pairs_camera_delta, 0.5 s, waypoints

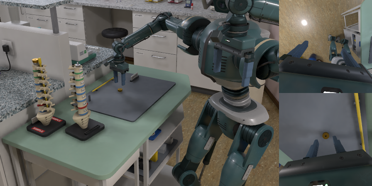R -113 -64 1887, 1 90 43, -74 -28 61, 47. L 265 -53 954, 2 90 44, -46 -38 80, 110. Base. Camera 1639, -2 -90 -44

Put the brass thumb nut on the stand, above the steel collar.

R: position x=+0 y=+15 z=+8 rotation rx=+0.1 ry=+0.0 rz=+0.0 grip=-6 | base forward=+0 left=+0 turn_left=+0.0
